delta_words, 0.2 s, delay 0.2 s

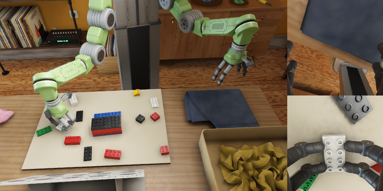R -382 799 622, 0 100 -1, 86 -1 -50, 26, tips 18 -22 130, 18 20 130, -18 20 130, -18 -21 130. L 386 681 804, 0 100 0, -90 0 -43, 126, tips 18 74 147, 18 -74 147, -18 -74 147, -18 74 147. Base. Camera 824, -2 71 71, 100 2 0

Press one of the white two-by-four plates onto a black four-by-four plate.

R right 74 up 50 near 4 cw 23 close 15t500506497i500490495m500490495r500511495 L right 0 tipaway 0 B500500500
